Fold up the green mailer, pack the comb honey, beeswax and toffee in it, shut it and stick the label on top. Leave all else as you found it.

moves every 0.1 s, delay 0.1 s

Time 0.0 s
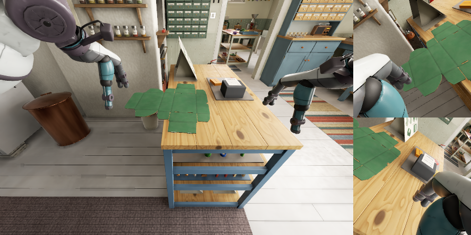C539 R585559334500600500503500600119t521486652i530630654m506630655e663560242 L449550351500600499498499400119t522514652i530370654m506370654e351540285 E500539

hold
E492500
E471499
E440497
E407496
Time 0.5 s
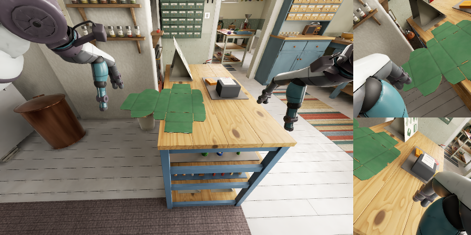C538 R575559341500600500494500600119t521486652i530630654m506630655e660560258 L438550346500600499507499400119t522514652i530370654m506370654e346540271 E495539

E378494
E357494
E346493
E346493
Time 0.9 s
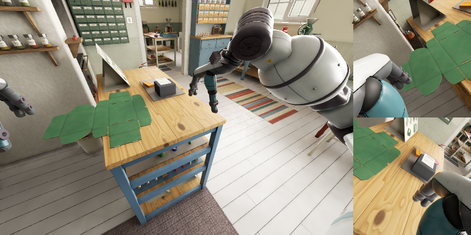C537 R504560365500600500442500581119t521486652i530630654m506630655e621561339 L385551296500600499559499419119t522514652i530370654m506370654e347541184 E463537

E356493
E378494
E408496
E443498
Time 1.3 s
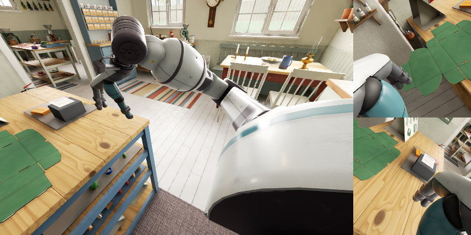C536 R431561347500600500408500539119t521486652i530630654m506630655e544561387 L366551226501600500593499462119t522514652i530370654m506370654e393541110 E431536

hold
hold
hold
hold
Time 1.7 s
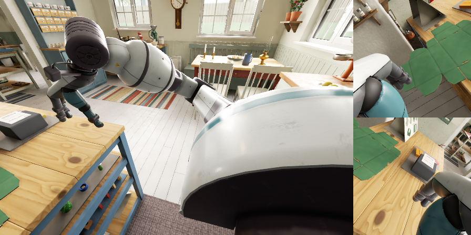C535 R420561340500600500404500529119t521486652i530630654m506630655e528562390 L367551213501600500596499472119t522514652i530370654m506370654e406541101 E425536

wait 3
R500496500e502494500 L500496500e499504503
R500490500e503486501 L501489500e497506507
R501482500e504478501 L501483500e497502509
R501477500e503475500 L501478500500500500500e497498510
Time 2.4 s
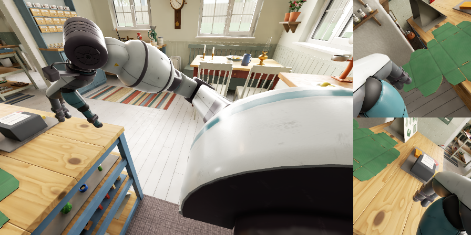C535 R419560340500600500404500529119t521486652i530630654m506630655e528559391 L367551213500600500596500472119t522514652i530370654m506370654e404545103 E425536

R500472500500500501500e501473500 L500472500e497492511
R500476499e500477500 L500475500e498491509
R500478500e500480499 L500479500e499490508
R500478500e500478499 L500479500e499489507
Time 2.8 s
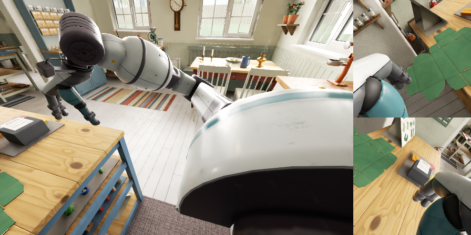C535 R417558341499600500404499529119t521486652i530630654m506630655e526559391 L365549214500600500596500472119t522514652i530370654m506370654e401550107 E425536

R500479500e501479499 L500479501e499488506
R500480500e501479499 L500480500e500487506
R500479500e501478499 L500478500e500487506
R500478500e501477499 L500479500500500501500e500487506
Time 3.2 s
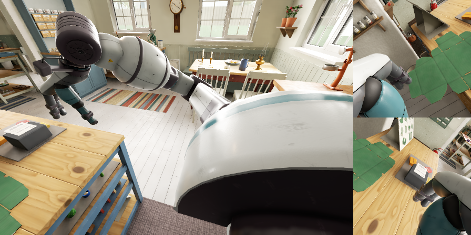C535 R415558341499600500404499529119t521486652i530630654m506630655e524558391 L363549214500600500596500472119t522514652i530370654m506370654e399554111 E425536

R500479500e501479499 L500480501e500487506
R500480500e501478499 L500480500e500487506
R500481500e501479499 L499481500e500488506
R500483500e502480499 L499484500e500492507
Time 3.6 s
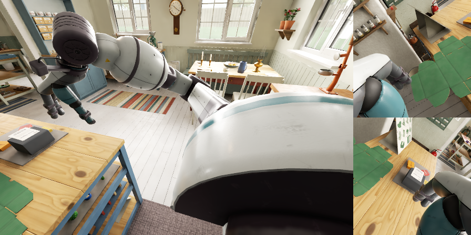C535 R413558342499600500404499529119t521486652i530630654m506630655e523559392 L361549215500600500596500472119t522514652i530370654m506370654e398558113 E425536

R499488500e504482499 L500488500500500499500e502494507
R499495501500500499500e505486499 L500495500e502500506
R500500500 L499500500e501503504
hold
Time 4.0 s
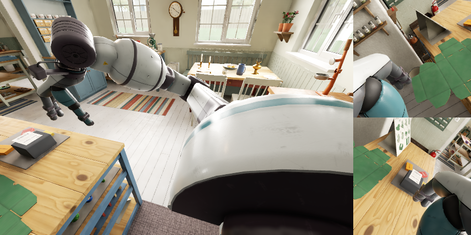C535 R411562343500600500404500529119t521486652i530630654m506630655e522559392 L359552216501600500596499472119t522514652i530370654m506370654e396565116 E425536

hold
hold
hold
hold
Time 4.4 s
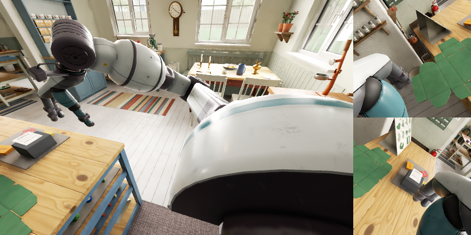C535 R411561342500600500404500529119t521486652i530630654m506630655e522559392 L359552216501600500596499472119t522514652i530370654m506370654e396564116 E425536

R500500498499500500500
R499502496497500500500
R499504493495500500500
R499505491494500499500
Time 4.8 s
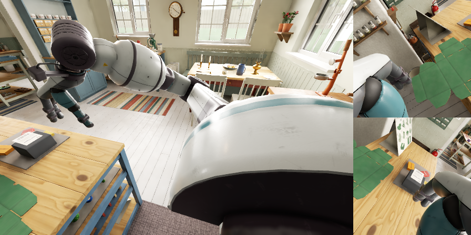C535 R411562340500600496404501529119t521486652i530630654m506630655e522560392 L359552216501600500596499472119t522514652i530370654m506370654e396564116 E425536

R499506488492500499500e502501500
R498507485490500499500e503501500
R499507483488500498500e503502500
R499508480486500498500e501504499
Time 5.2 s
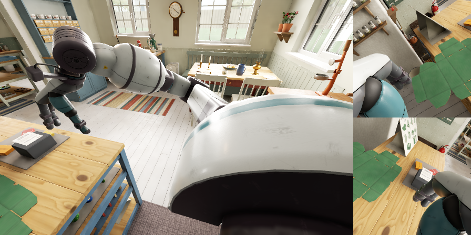C535 R410565334502598483404507528119t521486652i530630654m506630655e522561392 L358552216500600500596500472119t522514652i530370654m506370654e396565116 E425536

R499508478484501497500e503505500
R499507476482501497500e502505499
R499505474480502496500e502505499
R500504472478503495500e503506499
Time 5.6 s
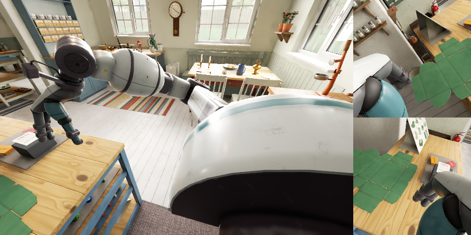C535 R410568324505592462405516527119t521486652i530630654m506630655e523562391 L359552216501600500596500472119t522514652i530370654m506370654e396564116 E425536

R501502471476503494500e505507499
R500500471475504494500e505507499
R499497471473506492500e505508499
R499494472471507490500e506508499
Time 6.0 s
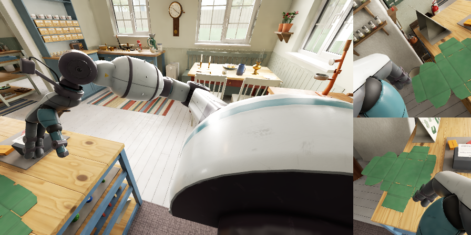C535 R410567311509573433408532524119t521486652i530630654m506630655e524565391 L359552216501600500596500472119t522514652i530370654m506370654e396564116 E425536

R498491474469508489500e506508498
R497488477468509487500e506509498
R495485481467509485500e506510498
R492483485466510484500e506509498
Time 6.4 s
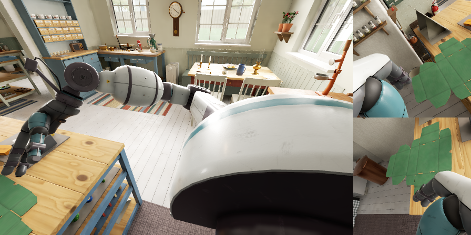C535 R409562299508535407418556514119t521486652i530630654m506630655e525569390 L359552216501600500596500472119t522514652i530370654m506370654e396564116 E425536

R488482490465512482500e508510498
R485481497464512480500e506510497
R481480503463512479500e505510497
R477482507464511479500e502510497
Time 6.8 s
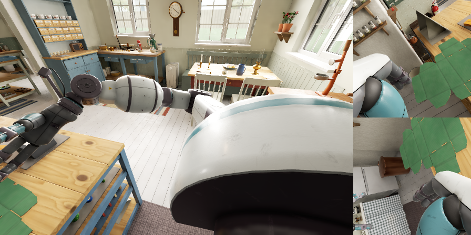C535 R401550296492477403439578487119t521486652i530630654m506630654e528574389 L359552216500600500596500472119t522514652i530370654m506370654e396564116 E425536

R473483509465510480500e497510497
R469484511466508481500e492508497 L500500500
R465487512468507482500e487507497
R462489514469507483500e483506496
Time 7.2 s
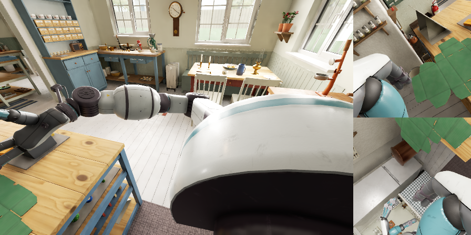C535 R388541301470439427457577454119t521486652i530630654m506630654e524577387 L359552216500600500596500472119t522514652i530370654m506370654e396564116 E425536

R459494515470507482500e481506496
R457499517471507481500e480505496
R455503518472508480500e479502497
R455504519474508480500e478499497
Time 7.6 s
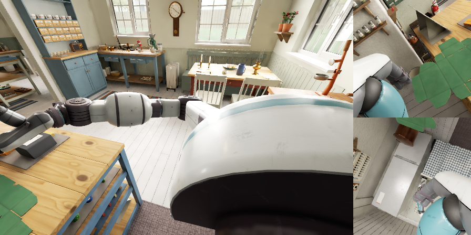C535 R369540311446425461469561427119t521486652i530630654m506630654e515579386 L359552216500600500596500472119t522514652i530370654m506370654e396564116 E425536

R455504519476507480500e477495498
R456503519477507481500e476492498
R456503518479507481500e475489498
R458505517480507480500e475486498
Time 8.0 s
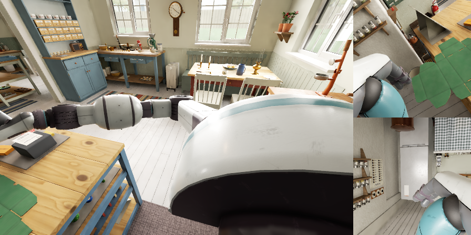C535 R349541321425434492475540412119t521486652i530630654m506630654e505577385 L359552216500600500596500472119t522514652i530370654m506370654e396564116 E425536

R459508515481506479500e476484499
R462511512483506479500e475483498
R465513509484505479500e476482498
R468515507484504478500
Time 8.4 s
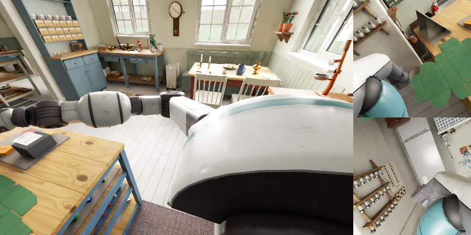C535 R332547327410459513476522405119t521486652i530630654m506630654e494571384 L359552216500600500596500472119t522514652i530370654m506370654e396564116 E425536

R471517505485504478500
R475517502486504478500e478478497
R479518499487503477500e478478496
R482518497487502477500
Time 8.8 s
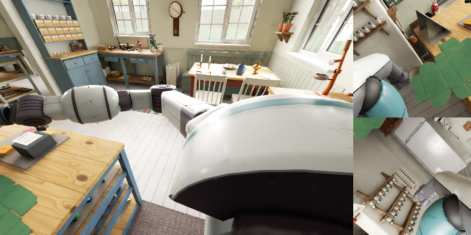C535 R322555330403488523476509403119t521486652i530630654m506630654e487565383 L359552216500600500596500472119t522514652i530370654m506370654e396564116 E425536

R486516495488502478500
R490515495488502479500
R493513493489501479500e484474496
R496511491489500479500e483472495
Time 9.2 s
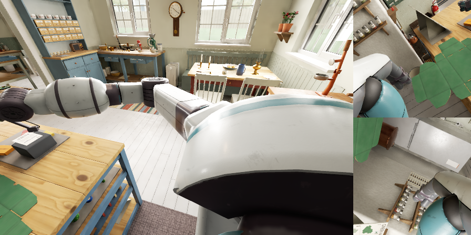C535 R316564327407526524474498403119t521486652i530630654m506630654e478553381 L359552216500600500596500472119t522514652i530370654m506370654e396564116 E425536

R499508492490500480500e485472495
R502509492491500480500e488477495
R505511494491500479500e487478494
R510516498491501476500e490481495
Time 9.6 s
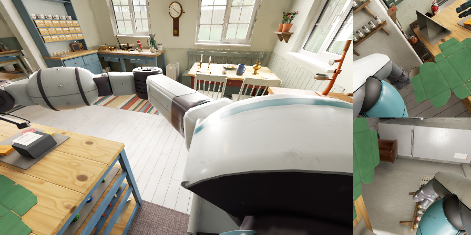C535 R317569324416551519473492404119t521486652i530630654m506630654e473545380 L359552216500600500596500472119t522514652i530370654m506370654e396564117 E425536

R515519502492501475500e490485495
R518522505493501475500e493490496
R520522506494501477500
R521520507495501478500
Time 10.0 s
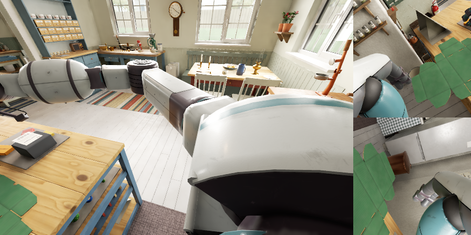C535 R326579325442581512468491406119t521486652i530630654m506630654e470538378 L359552216500600500596500472119t522514652i530370654m506370654e396564117 E425536

R521518507496501479500
R520515505496501481500
R520512504496501483500
R520510504497500484500e495495497
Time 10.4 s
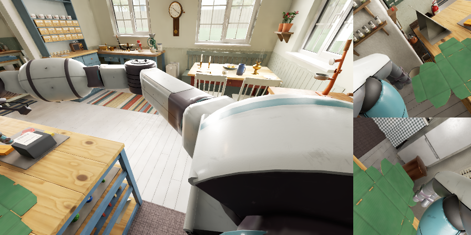C535 R336586326466594506465493407119t521486652i530630654m506630654e468538377 L359552216500600500596500472119t522514652i530370654m506370654e396564117 E425536

R519507503497500485500
R517504502497500486500
R515504503497500488500
R513502502497499490500
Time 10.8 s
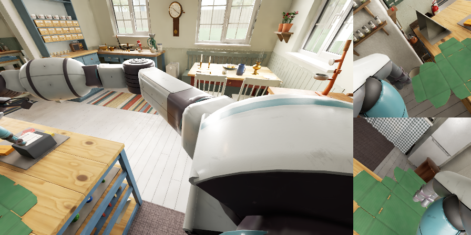C535 R343589327483598501464495407119t521486652i530630654m506630654e467537377 L359552216500600500596500472119t522514652i530370654m506370654e396564116 E425536

R512501502498499491500
R510500502499500492500
R508500501499500494500
R506500501499500495500
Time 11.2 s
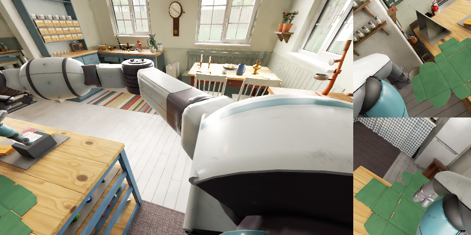C535 R349590328495600498464496407119t521486652i530630654m506630654e466537376 L359552216500600500596500472119t522514652i530370654m506370654e396564116 E425536

R505500501499500496500
hold
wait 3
B500499500
B500497501
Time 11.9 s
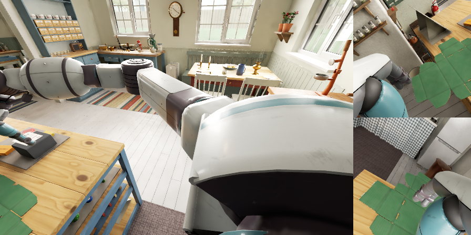C535 R350590328499600497464497407119t521486652i530630654m506630654e466537376 L359552216500600500596500472119t522514652i530370654m506370654e396564117 E425536

B500495502
B501494502
B501493503
B501491503
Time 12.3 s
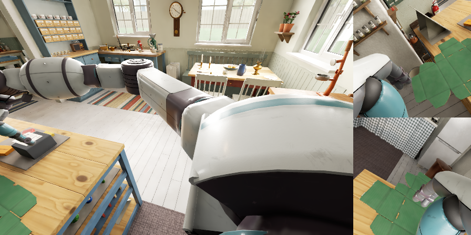C535 R350589328498600497464497407119t521486652i530630654m506630654e466537376 L359552216500600500596500472119t522514652i530370654m506370654e396564117 E425536

B501489504
B501488504
B501486505
B502485505
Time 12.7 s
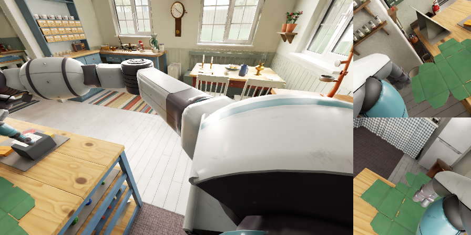C535 R350590328499600497464497407119t521486652i530630654m506630654e466537377 L359552216500600500596500472119t522514652i530370654m506370654e397564117 E425536

B502483506
B502482506
B502480507
B502479508
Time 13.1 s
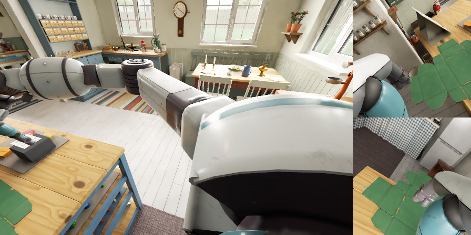C535 R350590328499600497464497407119t521486652i530630654m506630654e466537377 L359552216501600500596500472119t522514652i530370654m506370654e397564117 E425536

B502478508
B502477508
B503475509
B503473510
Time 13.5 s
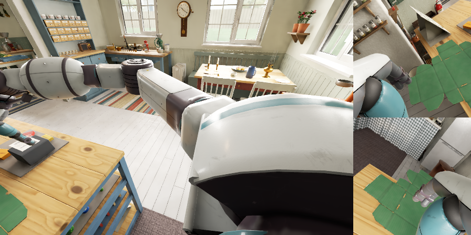C535 R350589328499600497464497407119t521486652i530630654m506630654e465537377 L359552216500600500596500472119t522514652i530370654m506370654e397564117 E425536

B503472510
B503472510
B503471510
B503469511
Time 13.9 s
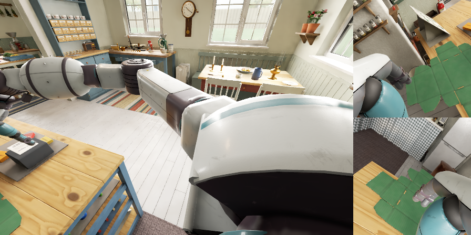C535 R350590328499600497464497407119t521486652i530630654m506630654e466537377 L359552216500600500596500472119t522514652i530370654m506370654e397564117 E425536

B503468511
B504467512
B504466512
B504465512
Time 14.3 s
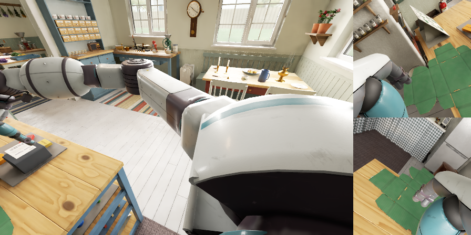C535 R350589328498600497464497407119t521486652i530630654m506630654e465537377 L359552216500600500596500472119t522514652i530370654m506370654e397564118 E425536

B503464512
B504463513
B504462514
B504462514
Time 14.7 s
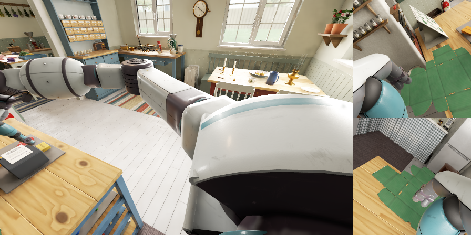C535 R350589328498600497464497407119t521486652i530630654m506630654e465537378 L359552216500600500596500472119t522514652i530370654m506370654e397564118 E425536

B504461513
B504461513
B504460514
B505459515
